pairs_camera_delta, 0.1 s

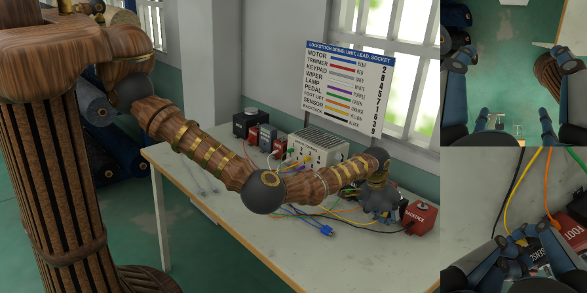R 540 249 1269, 29 74 60, 75 -57 34, 0, tips 0 33 124, 9 0 164, -1 -29 69, -9 0 164. L -572 -405 1879, 2 89 45, 99 4 -13, 195, tips 0 110 179, 110 0 179, 0 -110 179, -110 0 179. Base. Camera 1640, -2 -89 -45

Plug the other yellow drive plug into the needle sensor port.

R: position x=+2 y=-1 z=+1 thumb thumb_x=+0 thumb_y=+1 thumb_z=-1 index index_x=-13 index_y=+0 index_z=-11 middle middle_x=+1 middle_y=+3 middle_z=-9 ring ring_x=+13 ring_y=+0 ring_z=-11 | L: position x=+0 y=+0 z=+0 rotation rx=-0.1 ry=+0.0 rz=+0.0 | base forward=+0 left=+0 turn_left=+0.0
